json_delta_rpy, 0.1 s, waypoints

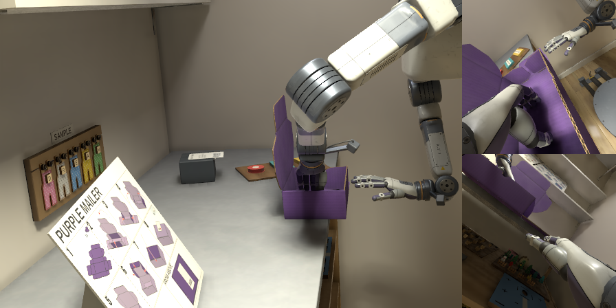R 209 -244 711, 77 4 -64, 64 4 77, 41, tips 74 82 89, 25 132 109, 4 143 111, -17 141 102, -39 122 86. L 354 20 817, 0 0 -100, -11 99 0, 64, tips 15 -6 124, 21 -86 125, 4 -85 125, -13 -86 122, -28 -88 109. Base. Camera 248 1558 1335, 21 -95 -23, -98 -19 -8

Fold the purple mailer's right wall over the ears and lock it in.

{"right": {"position": {"x": 1.4, "y": -0.4, "z": 0.9}, "rotation": {"roll": -0.2, "pitch": 0.5, "yaw": 0.3}, "grip": 0.96, "thumb": {"thumb_x": -48.0, "thumb_y": -88.0, "thumb_z": 36.0}, "index": {"index_x": -3.0, "index_y": -22.0, "index_z": 13.0}, "middle": {"middle_x": 0.0, "middle_y": -34.0, "middle_z": 13.0}, "ring": {"ring_x": 4.0, "ring_y": -26.0, "ring_z": 17.0}, "little": {"little_x": 9.0, "little_y": -13.0, "little_z": 13.0}}, "left": {"position": {"x": -0.2, "y": 3.2, "z": -11.7}, "rotation": {"roll": 0.2, "pitch": 0.0, "yaw": 0.0}, "grip": 0.51, "thumb": {"thumb_x": 0.0, "thumb_y": -8.0, "thumb_z": 0.1}, "index": {"index_x": 0.0, "index_y": 3.6, "index_z": 0.3}, "middle": {"middle_x": 0.0, "middle_y": 1.9, "middle_z": 0.4}, "ring": {"ring_x": 0.0, "ring_y": -0.2, "ring_z": 0.0}, "little": {"little_x": 0.0, "little_y": 0.6, "little_z": 0.0}}}
